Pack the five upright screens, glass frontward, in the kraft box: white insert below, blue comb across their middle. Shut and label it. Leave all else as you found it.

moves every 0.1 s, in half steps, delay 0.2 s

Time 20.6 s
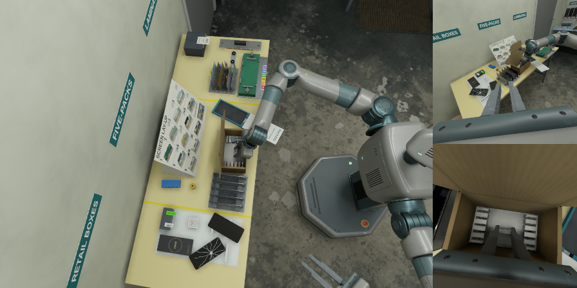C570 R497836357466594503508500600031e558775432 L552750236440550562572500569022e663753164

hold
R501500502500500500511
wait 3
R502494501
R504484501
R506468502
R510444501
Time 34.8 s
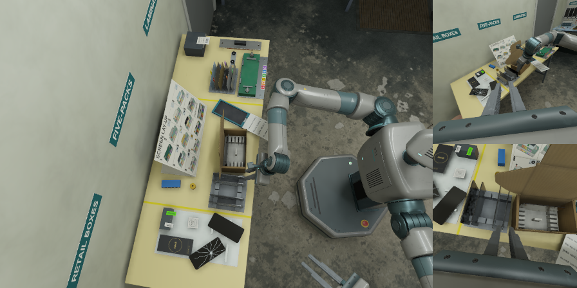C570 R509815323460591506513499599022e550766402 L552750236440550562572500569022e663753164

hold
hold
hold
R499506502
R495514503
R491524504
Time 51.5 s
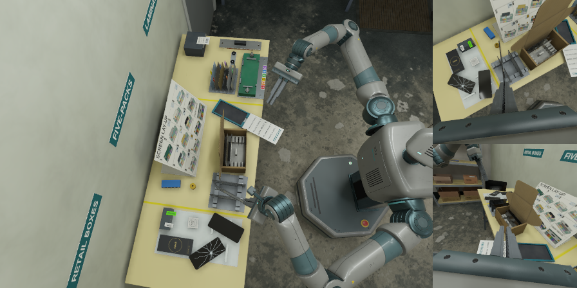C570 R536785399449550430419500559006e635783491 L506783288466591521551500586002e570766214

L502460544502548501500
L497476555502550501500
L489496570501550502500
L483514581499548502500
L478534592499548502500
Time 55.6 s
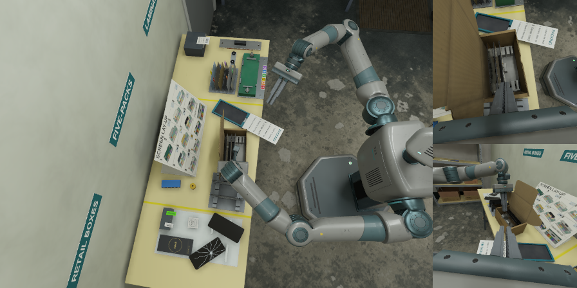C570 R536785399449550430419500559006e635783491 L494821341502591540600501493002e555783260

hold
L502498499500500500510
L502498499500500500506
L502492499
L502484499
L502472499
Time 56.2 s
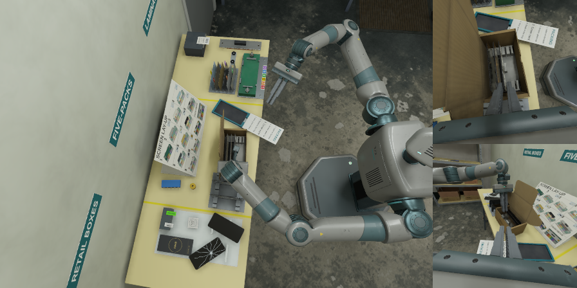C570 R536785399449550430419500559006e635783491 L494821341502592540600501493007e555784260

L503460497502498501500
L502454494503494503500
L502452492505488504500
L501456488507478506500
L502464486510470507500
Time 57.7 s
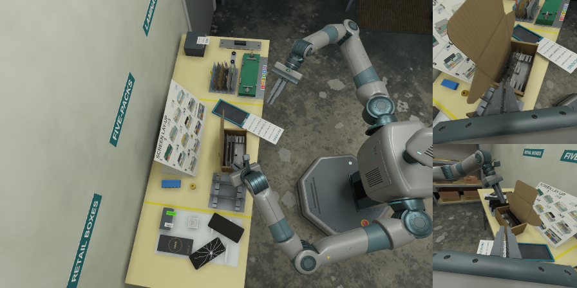C570 R536785399449550430419500559006e635783491 L494808332466582547589510545006e560786235

L510498420514458510500
L511498418514456510500
L512504422514456510500
L512510429514456510500
L511516439514456510516
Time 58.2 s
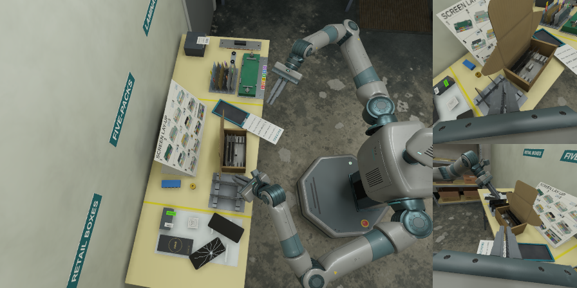C570 R536785399449550430419500559006e635783491 L495807317446574541569511571006e566791219

L510522449515456513500
L511528455515456513500
L512532460513458512500
L510530463514460510500
L511528468512462510500
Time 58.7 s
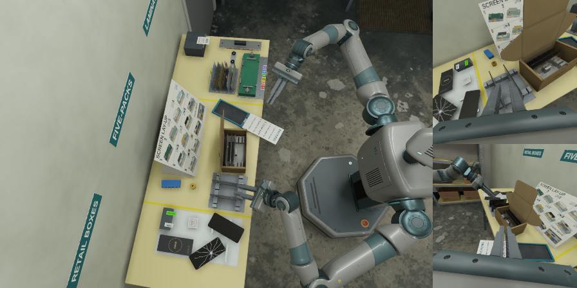C570 R536785399449550430419500559006e635783491 L497811305430565529543507590022e571798211

L510522472510468507500
L508516479507476506500
L506510485505484504500
hold
L504502495
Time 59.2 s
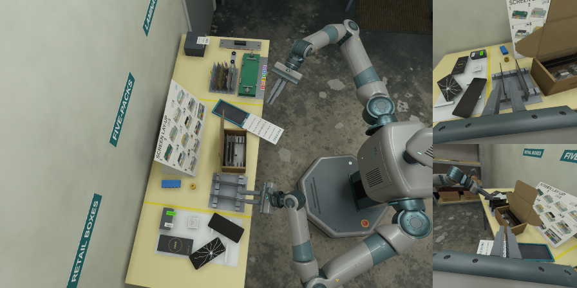C570 R536785399449550430419500559006e635783491 L499817298420558515519501598022e572806211

hold
hold
hold
L496500499
L492504500
L485510500
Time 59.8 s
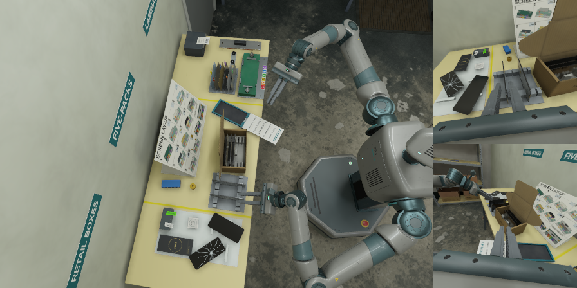C570 R536785399449550430419500559006e635783491 L499818297419558512515500599022e573807211

L481514501499498502500
L477516502
L477516502
L481512501
L485510500
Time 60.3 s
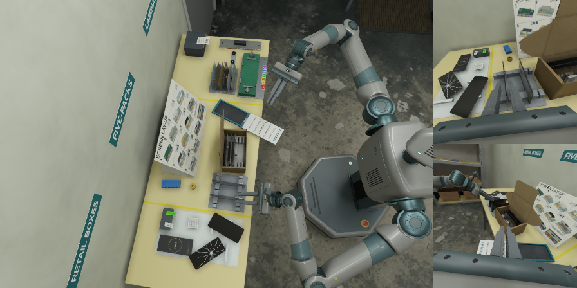C570 R536785399449550430419500559006e635783491 L496820298419557512514500599022e572809212

L492504500
hold
hold
L501498498500500500478
hold
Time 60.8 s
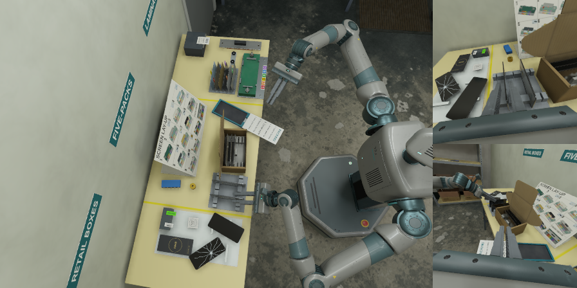C570 R536785399449550430419500559006e635783491 L493822298419557512514500599022e572810214

L502498499
hold
hold
L502490499
L502480499
L503462497
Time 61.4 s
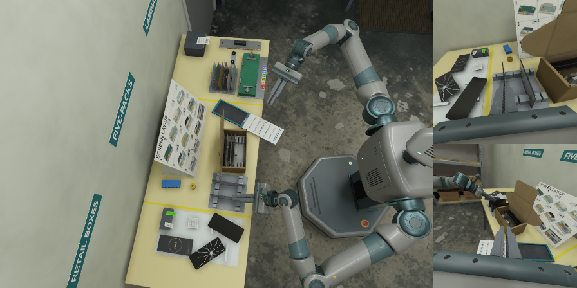C570 R536785399449550430419500559006e635783491 L493822298419557512515500599002e572810213

L507446498e489462501
L515426498500502500500
L525414501500504500500
L541412508500512500500
L558418515500520500500
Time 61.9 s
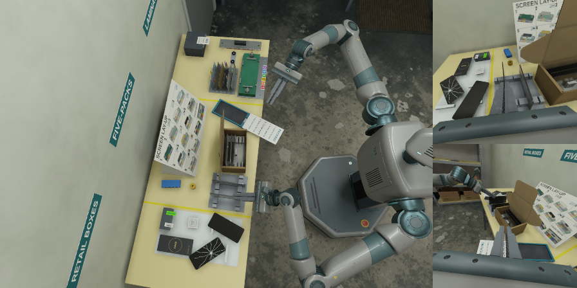C570 R536785399449550430419500559006e635783491 L494813298419557512515500599002e571805214

L574432523499530502500
L584446532500538500500
L577458543500544500500
L560466550500548500500
L532472557500548500500
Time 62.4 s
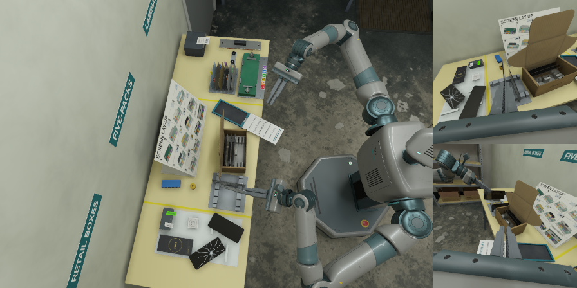C570 R536785399449550430419500559006e635783491 L507798303422557526532501595002e571796210

L505476562502550501500
L484476564502550501500
L473478567502550501500
L466478567502550501500e481492532
L464478567502548501500
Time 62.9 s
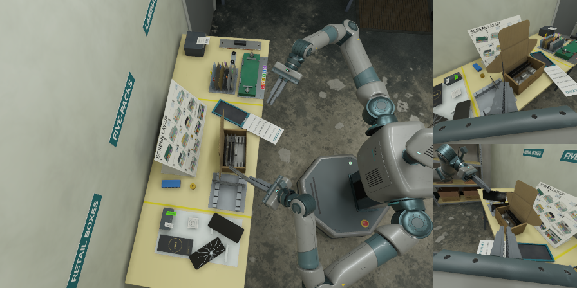C570 R536785399449550430419500559006e635783491 L510793315436558551563501578002e572795208

L463478564502548501500
L465482565501548502500
L470488562501548502500
L476496562501548502500
L484506558499548502500
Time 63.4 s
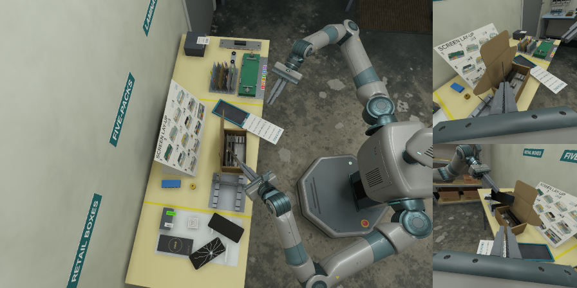C570 R536785399449550430419500559006e635783491 L503790329458558570586500552002e567794216

L490514556500550500500
L495522555500550500500
L498526551500548500500
L499526548501542502500
L501522540501538502500
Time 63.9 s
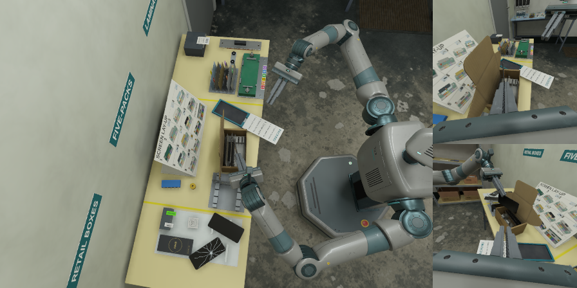C570 R536785399449550430419500559006e635783491 L499792341485558580598500519002e561795231

L502516530501528502500
L503510520499520502500
L503504511499512502500
L503502505
L501500502500504500500
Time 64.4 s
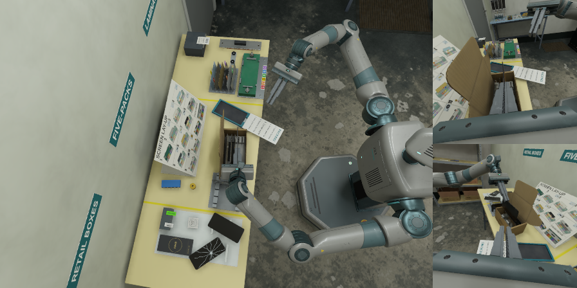C570 R536785399449550430419500559006e635783491 L499797349503557582600501496002e557795245

hold
hold
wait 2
L503508497
L503518497
L505536497
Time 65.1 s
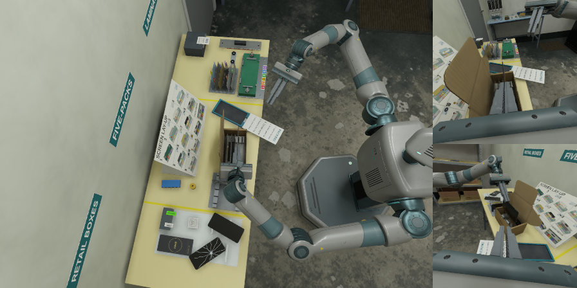C570 R536785399449550430419500559006e635783491 L499797349505558582600500493002e557794248

L504548499
L504560499500502500500
L503566497
L503564497
L503558497
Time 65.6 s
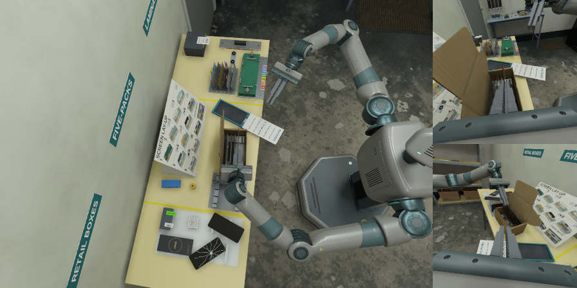C570 R536785399449550430419500559006e635783491 L499805349505558582600501493002e558799246

L504548499
L504542499
L502534499
L502528499
L502520499
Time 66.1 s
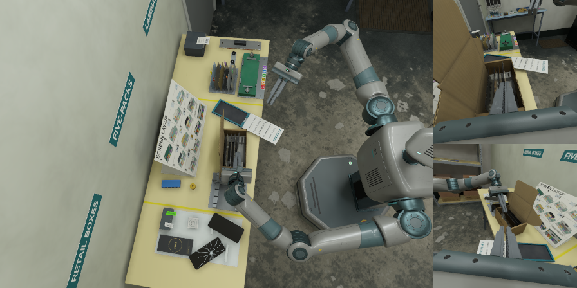C570 R536785399449550430419500559006e635783491 L499816349506558582600500493002e559807245

L502512499
L502506499
hold
hold
hold
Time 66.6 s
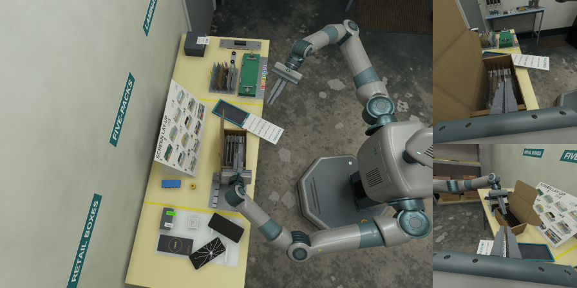C570 R536785399449550430419500559006e635783491 L499821349506558581600500492002e560809245

hold
hold
hold
hold
hold
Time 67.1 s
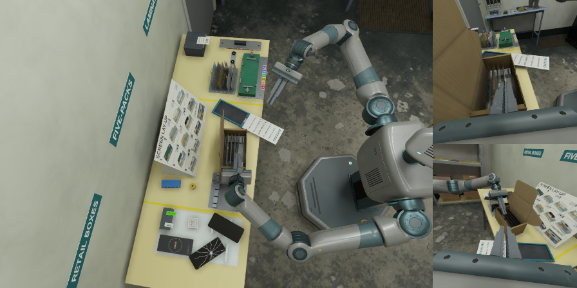C570 R536785399449550430419500559006e635783491 L499821349506558581600500492002e560809245

L501498498502500501510
L502498499502500501506
L502492499
L502484499
L501470496500498500500
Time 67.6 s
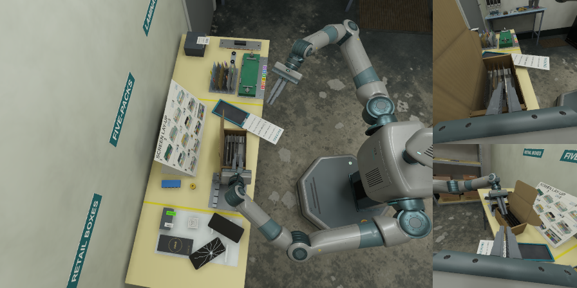C570 R536785399449550430419500559006e635783491 L499821349506557582600500492012e560810245

L502460492500496500500
L504452487498492499500
L505450476498486499500
L507456462498476499500
L508466450499466498500
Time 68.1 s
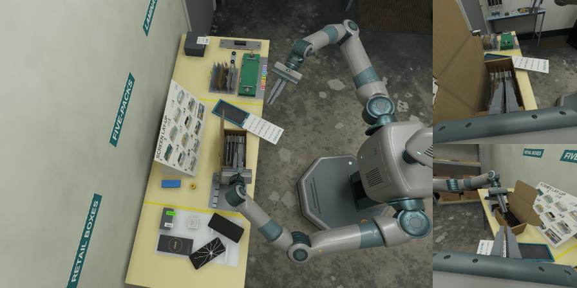C570 R536785399449550430419500559006e635783491 L499816349504557582600500494006e559807244

L508474442497460497500
L509482440497456497500
L507488446497452497500
L505492452497452497500
L501494459497452495500
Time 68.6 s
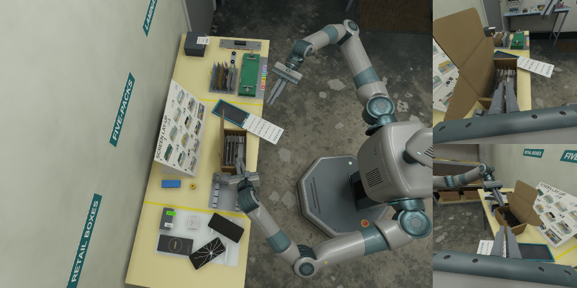C570 R536785399449550430419500559006e635783491 L500809339486559579598499518006e563804230

L498498464497452495500e513492468
L497500468497450495500
L498504470497450497500
L501506469497450497500
L501508467497450497500
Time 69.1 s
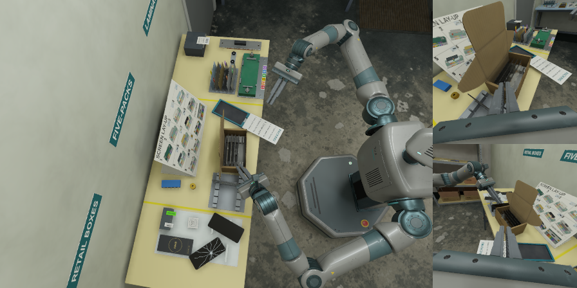C570 R536785399449550430419500559006e635783491 L500809331462562568586497550006e567802219

L501510467497450497516
L501514467495452496500
L503514468495452496500
L504516466495450496500
L506516464497450495500
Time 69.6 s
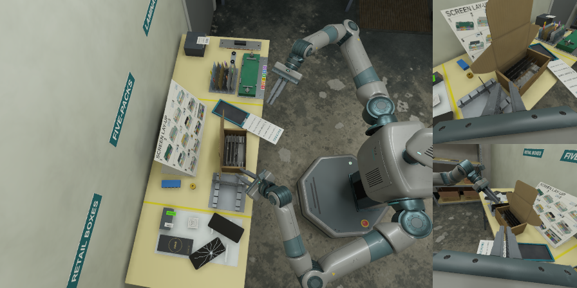C570 R536785399449550430419500559006e635783491 L500811325442565550563497577022e567801219

L506516464497450497500
L505514466497454497500
L507514469497458497500
L505510474497464497500
L505506481497474497500
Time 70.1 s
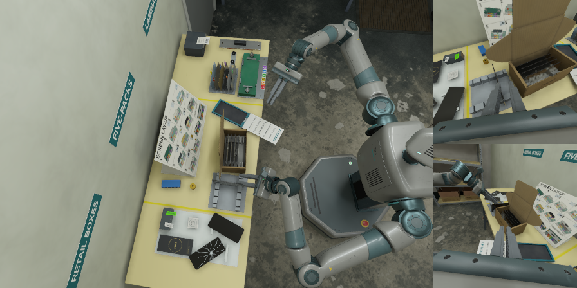C570 R536785399449550430419500559006e635783491 L500815318431568525533498594022e565800224

L504504487498482499500
L505502491498490499500
hold
L503498497
hold
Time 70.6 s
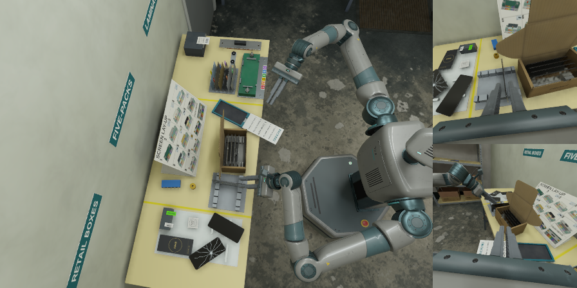C570 R536785399449550430419500559006e635783491 L501817314429569511515500599022e563800228

hold
L496504499
L490510499
L481518501
L477522502500498500500
L477522502
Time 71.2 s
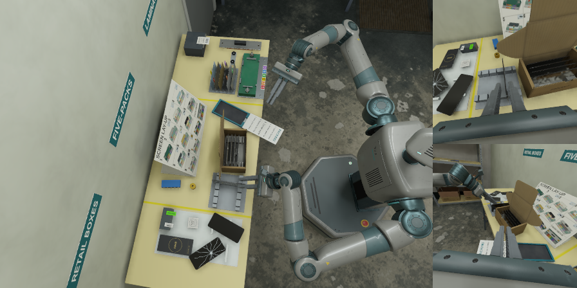C570 R536785399449550430419500559006e635783491 L500818314429569511515500599022e563800229

L481520501
L489512501
hold
hold
L502498499500500500478
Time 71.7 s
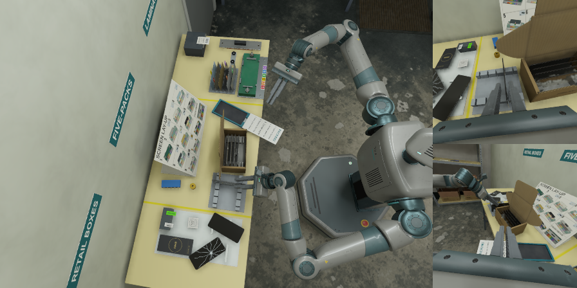C570 R536785399449550430419500559006e635783491 L496822315429569510514500599022e563802230

hold
hold
hold
hold
L507492496
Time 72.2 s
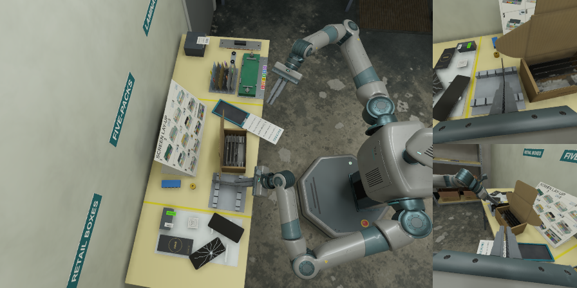C570 R536785399449550430419500559006e635783491 L496822315429570510514500599002e562803230

L514486496
L524476494
L533468493
L546454490
L553440490
L557428491500502500500
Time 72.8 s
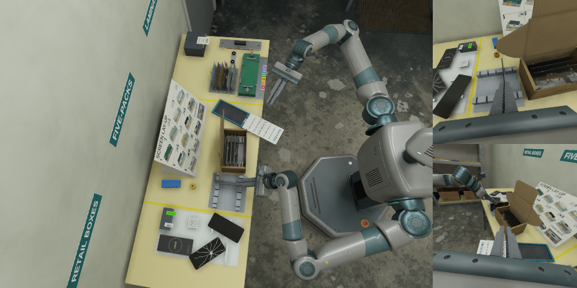C570 R536785399449550430419500559006e635783491 L499819315429569510514500599002e563801229

L556424493500506500500e500434485
Re498500499 L549426497500512500500e505424474
L539432503500520500500e509430469
L524444509501530498500
L513456514501538498500
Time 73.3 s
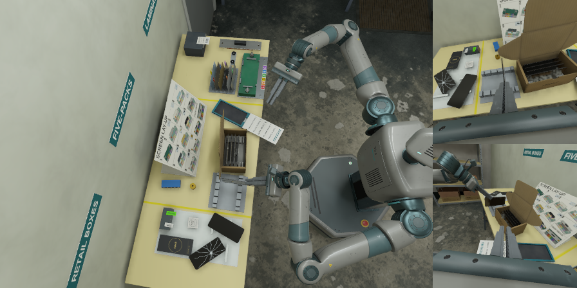C570 R536785399449550430419500559006e635783491 L509806313429569512517500599002e562791227

L503464518501542498500
L498470520502546501500
L498472520502548501500
L498472520502548501500
L498470520501548502500
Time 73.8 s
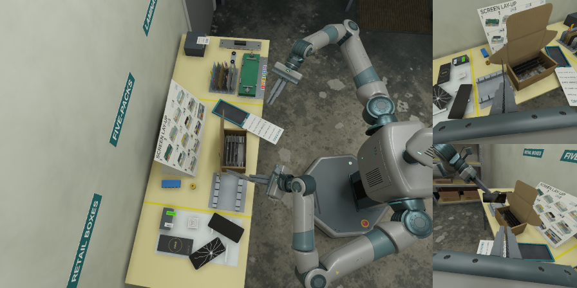C570 R536785399449550430419500559006e635783491 L512797316435570529541500591002e565785220

L498472520501548502500
L498472520502548501500
L499472518502548501500
L498474522502546501500
L498480529501546502500
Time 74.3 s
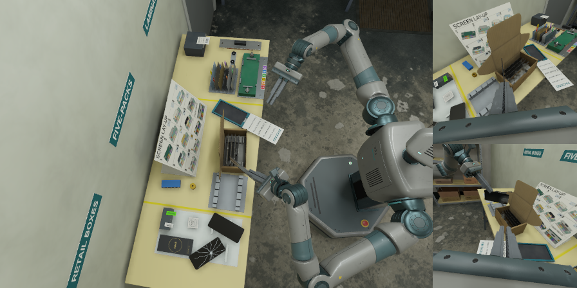C570 R536785399449550430419500559006e635783491 L511792321448570550569500572002e567786216

L492488543499542502500
L486498556500540500500
L478510569500536500500
L476520576502536501500
L479524575501536502500
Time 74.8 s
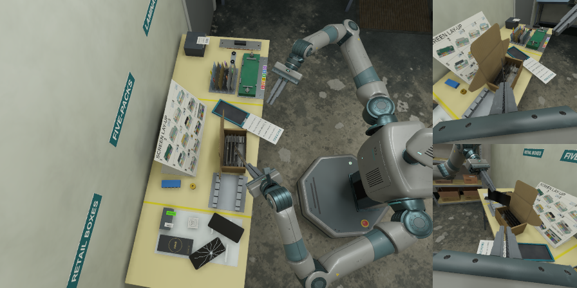C570 R536785399449550430419500559006e635783491 L509788328467570564589500546002e564787222

L481524567501538502500
L487522554501542502500
L492520541499544502500
L497518532500542500500
L499514527500536500500
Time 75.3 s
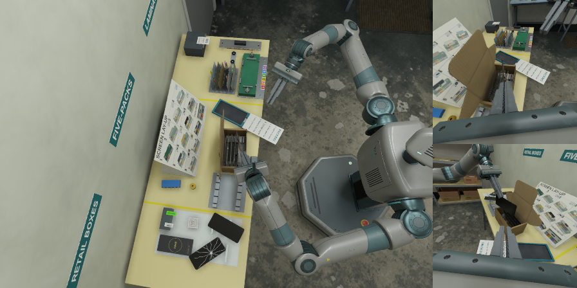C570 R536785399449550430419500559006e635783491 L505793343485569571598500521002e559789237

L499508518500528500500
L501504511499520502500
L501502504
L501500502500506500500
hold
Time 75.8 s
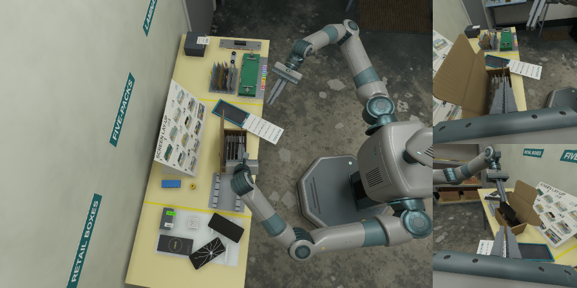C570 R536785399449550430419500559006e635783491 L504796349503570572600500496002e556789248

L502498501500502500500
hold
hold
hold
L503508497
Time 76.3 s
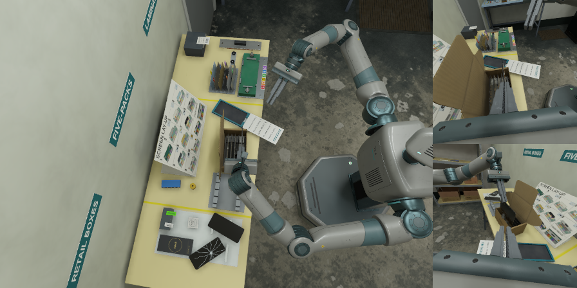C570 R536785399449550430419500559006e635783491 L503797349505570572600500493002e556788250

L503520497
L503536497
L502548499
L504560499502502501500
L504566499
L505566497
